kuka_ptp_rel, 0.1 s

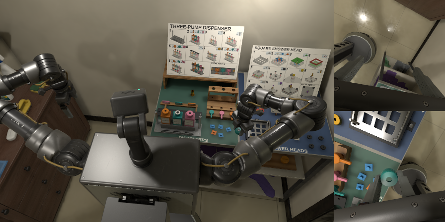R joints 102 57 -119 118 -69 -3 25, 431 -389 952, 1 1 -100, -84 -54 -1, 35. L joints 149 60 -132 128 -84 27 -113, 380 420 1166, 0 0 -100, 99 16 0, 110. Torso joints 799. Base. Camera -260 -150 2057, 58 11 -81, 11 -99 -6

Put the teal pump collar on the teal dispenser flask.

R: PTP_REL {A1 1.39, A2 -1.33, A3 0.92, A4 1.62, A5 -1.25, A6 0.88, A7 -6.49}
R: GRIP(30.3)
L: PTP_REL {A1 0.07, A2 0.07, A3 0.00, A4 0.08, A5 -0.04, A6 0.01, A7 0.01}
